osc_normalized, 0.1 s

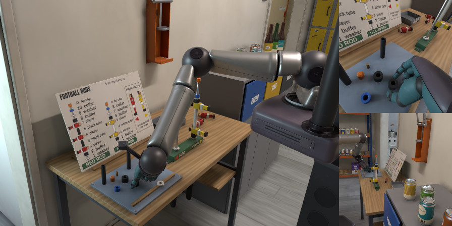R 380 428 17, 37 23 -90, 53 -85 0, 19, tips 15 23 124, 15 70 125, 6 43 75, -10 40 66, -21 39 59. Base. Camera -320 894 652, 69 -60 -41, -64 -77 4

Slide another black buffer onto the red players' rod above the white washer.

[0.000, 0.000, 0.000, 0.000, 0.000, 0.000, 0.63, 0.000, 0.018, 0.000, 0.000, -0.011, 0.001, 0.000, 0.000, 0.000, 0.000, 0.000, 0.000, 0.000, 0.000, 0.000, 0.000, 0.000, 0.000]
